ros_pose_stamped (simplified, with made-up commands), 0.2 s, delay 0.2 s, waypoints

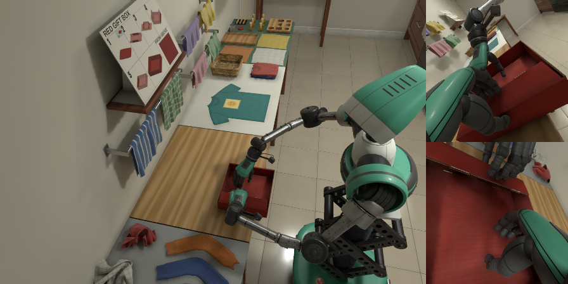R 540 -20 17, 1 0 -100, 52 85 0, 47, tips 16 22 123, 21 86 125, 5 81 125, -12 85 122, -27 87 109. L 522 132 64, 0 -39 -92, -1 92 -39, 43, tips 15 -17 125, 21 -75 125, 4 -76 125, -12 -76 122, -27 -78 109. Base. Camera 359 1027 1303, 23 -70 -68, -96 -26 -6
right_pose: {position: {x: 0.5403, y: -0.0197, z: 0.0166}, orientation: {x: 0.272, y: 0.962, z: 0.002, w: 0.003}}
right_gripper: {position: 0.0472}
right_thumb: {thumb_x: 0.0160, thumb_y: 0.0218, thumb_z: 0.1232}
right_index: {index_x: 0.0208, index_y: 0.0865, index_z: 0.1250}
right_middle: {middle_x: 0.0046, middle_y: 0.0815, middle_z: 0.1246}
right_ring: {ring_x: -0.0122, ring_y: 0.0850, ring_z: 0.1217}
right_little: {little_x: -0.0271, little_y: 0.0873, little_z: 0.1094}
left_pose: {position: {x: 0.5220, y: 0.1324, z: 0.0638}, orientation: {x: -0.006, y: 0.980, z: -0.200, w: 0.001}}
left_gripper: {position: 0.0435}
left_thumb: {thumb_x: 0.0152, thumb_y: -0.0172, thumb_z: 0.1246}
left_index: {index_x: 0.0210, index_y: -0.0755, index_z: 0.1251}
left_middle: {middle_x: 0.0039, middle_y: -0.0758, middle_z: 0.1252}
left_ring: {ring_x: -0.0123, ring_y: -0.0761, ring_z: 0.1220}
left_little: {little_x: -0.0273, little_y: -0.0779, little_z: 0.1090}
base: {forward: 0.0000, left: 0.0000, turn_left: 0.000}

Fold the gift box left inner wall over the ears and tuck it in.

right_pose: {position: {x: 0.5372, y: -0.0257, z: -0.0017}, orientation: {x: 0.270, y: 0.963, z: -0.011, w: -0.003}}
right_gripper: {position: 0.0581}
right_thumb: {thumb_x: 0.0149, thumb_y: 0.0102, thumb_z: 0.1246}
right_index: {index_x: 0.0214, index_y: 0.0819, index_z: 0.1251}
right_middle: {middle_x: 0.0043, middle_y: 0.0829, middle_z: 0.1253}
right_ring: {ring_x: -0.0122, ring_y: 0.0851, ring_z: 0.1217}
left_pose: {position: {x: 0.5237, y: 0.1319, z: 0.0537}, orientation: {x: -0.002, y: 0.987, z: -0.161, w: -0.002}}
left_gripper: {position: 0.0433}
left_thumb: {thumb_x: 0.0152, thumb_y: -0.0177, thumb_z: 0.1247}
left_index: {index_x: 0.0210, index_y: -0.0764, index_z: 0.1260}
left_middle: {middle_x: 0.0044, middle_y: -0.0777, middle_z: 0.1259}
left_ring: {ring_x: -0.0123, ring_y: -0.0762, ring_z: 0.1220}
left_little: {little_x: -0.0272, little_y: -0.0781, little_z: 0.1090}
base: {forward: -0.0002, left: 0.0000, turn_left: 0.000}
